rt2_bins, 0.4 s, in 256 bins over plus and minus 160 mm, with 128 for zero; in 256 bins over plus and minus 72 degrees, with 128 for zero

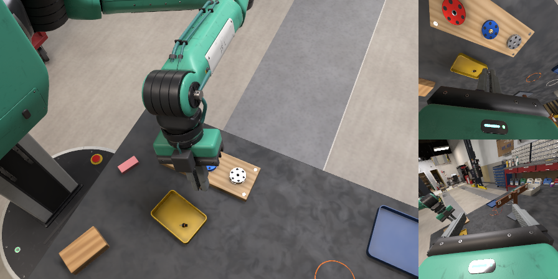R 624 -208 282, 46 88 -10, 88 -47 -6, 110. L 497 151 81, 31 -19 -93, 90 38 22, 7. Camera 671 -44 701, -30 40 -87, 84 54 -4

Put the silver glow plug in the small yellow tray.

0 128 128 128 128 128 128 0 119 111 124 156 110 58 255
